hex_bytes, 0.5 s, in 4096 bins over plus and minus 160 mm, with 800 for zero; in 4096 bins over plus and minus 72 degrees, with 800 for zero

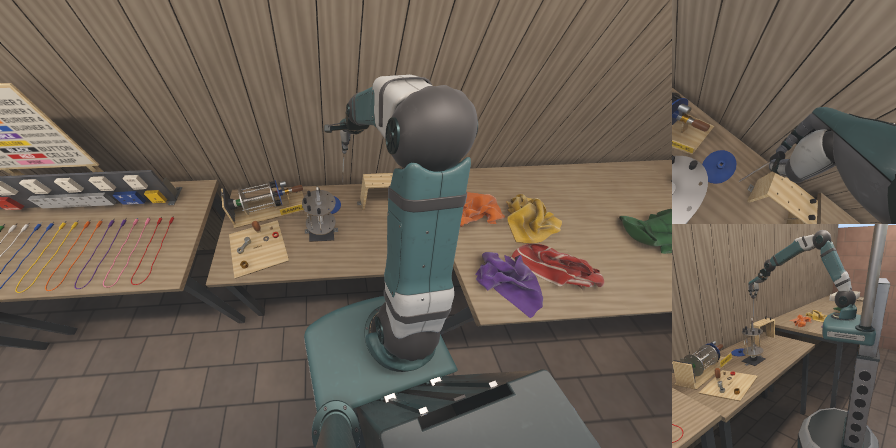R 30 498 690, -6 100 4, -6 -4 100, 2, tips 15 35 124, 16 59 125, 7 45 62. Camera 926, 0 82 58, 100 0 0

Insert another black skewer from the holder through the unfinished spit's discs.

AD569387680880C75BFFF800800800800800800800800800
